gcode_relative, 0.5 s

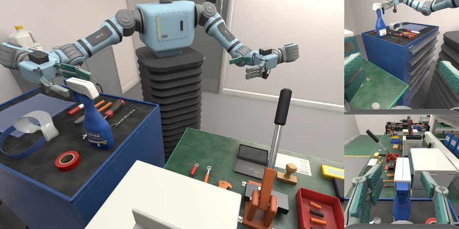R 496 -436 368, 68 69 -25, 71 -70 0, 67. L 434 142 291, -13 -98 -14, -99 13 1, 120. Camera 1024 -350 580, -78 27 -57, 36 93 -5

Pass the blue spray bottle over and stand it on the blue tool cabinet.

T1 G91 G1 X-24.1 Y-23.0 Z79.7 A0.6 B0.0 C-0.1 S119.9
